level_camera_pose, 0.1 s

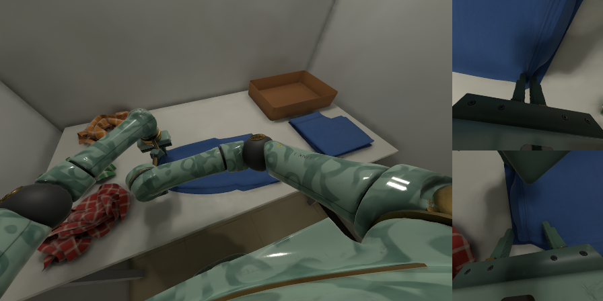R -231 522 265, -17 87 46, 94 0 35, 60. L -275 521 398, -5 98 17, -94 1 -34, 10. Base. Head -20 52. Camera 549, 0 78 62, 100 0 0
R442631316483587546594500535060 L431630350495598517406501466010 B500500500 E500500

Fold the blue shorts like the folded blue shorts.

R442630315482588545593501536060 L431630350495598517406501466006
